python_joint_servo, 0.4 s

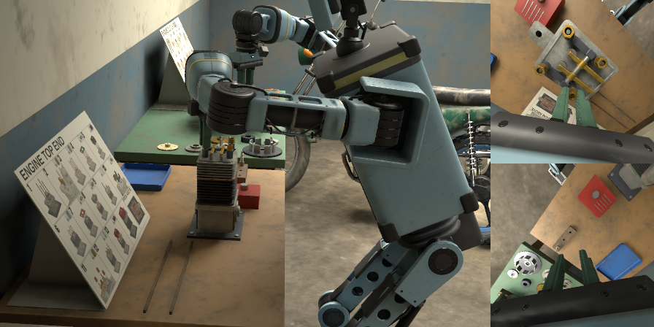R joints 155 69 -108 122 111 -98 89, 391 -329 316, 0 0 -100, 60 80 0, 25. L joints 122 16 -84 95 -84 97 -74, 475 21 248, 0 0 -100, -45 89 0, 13. Torso joints 411. Base. Camera 292 1693 760, 4 -95 -32, -100 -6 3
right.servo_j([2.704, 1.197, -1.884, 2.125, 1.938, -1.719, 1.558])
right.gripper.move(0.025)
left.servo_j([2.122, 0.280, -1.469, 1.656, -1.474, 1.689, -1.292])
left.gripper.move(0.013)
torso.move(0.411)
base.move(0.000, 0.000, 0.000)

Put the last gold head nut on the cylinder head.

right.servo_j([2.703, 1.198, -1.885, 2.125, 1.938, -1.718, 1.558])
left.servo_j([2.099, 0.276, -1.447, 1.655, -1.490, 1.705, -2.238])
left.gripper.move(0.000)
